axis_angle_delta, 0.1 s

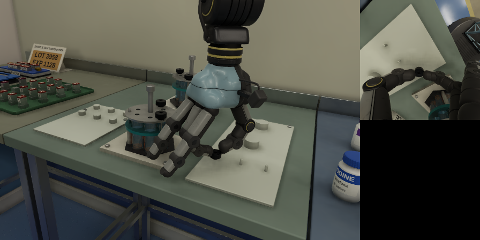R 364 -438 37, 0 0 -100, -62 78 0, 16, tips 0 -22 158, 30 115 165, 0 17 160, -30 117 163. Camera -119 -462 295, 91 18 -37, 21 -98 4

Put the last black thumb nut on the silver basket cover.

position: 0.2 1.2 4.2; rotation: 0.00 0.00 1.00 5.0; gripper: 0.1; thumb: 0.0 0.5 -0.2; index: 0.0 -0.1 0.0; middle: 0.0 -0.7 -0.3; ring: 0.0 -0.7 0.5
